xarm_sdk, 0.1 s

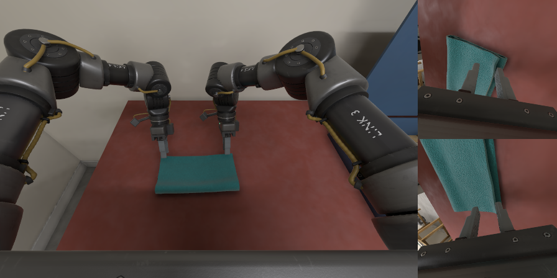R 489 -70 48, -50 -4 -87, 87 6 -50, 31. L 474 172 47, -50 -4 -87, 86 6 -50, 31. Base. Head 0 52. Camera 126 0 578, 62 0 -79, 0 -100 0
right.set_servo_cartesian([489.4, -69.7, 47.8, -150.2, 0.4, 94.2])
right.set_gripper_position(239)
left.set_servo_cartesian([474.5, 171.8, 47.0, -150.0, 0.1, 94.0])
left.set_gripper_position(240)
base.move(0.0, 0.0, 0.0)
head.move(-0.1, 52.0)

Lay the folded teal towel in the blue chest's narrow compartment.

right.set_servo_cartesian([495.0, -69.7, 70.4, -158.7, 0.5, 94.1])
right.set_gripper_position(270)
left.set_servo_cartesian([479.1, 172.7, 70.6, -158.5, 0.3, 94.0])
left.set_gripper_position(270)
base.move(-0.1, 0.0, 0.0)
